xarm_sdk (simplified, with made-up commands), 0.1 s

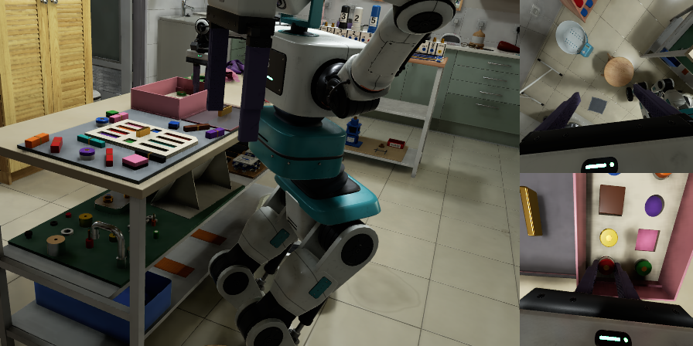R 90 -715 50, 0 0 -100, 64 -77 0, 38. L 405 472 324, 0 0 -100, 0 -100 0, 128. Base. Camera 629 1069 508, -39 -84 -38, -92 38 10
right.set_servo_cartesian([90.2, -714.5, 49.8, -180.0, 0.0, 39.9])
right.set_gripper_position(251)
left.set_servo_cartesian([405.4, 471.7, 324.3, -180.0, 0.0, 0.0])
left.set_gripper_position(850)
base.move(0.0, 0.0, 0.0)

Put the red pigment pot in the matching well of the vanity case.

right.set_servo_cartesian([90.2, -714.5, 42.6, -179.9, 0.0, 39.9])
right.set_gripper_position(225)
base.move(-0.3, 0.1, 0.0)
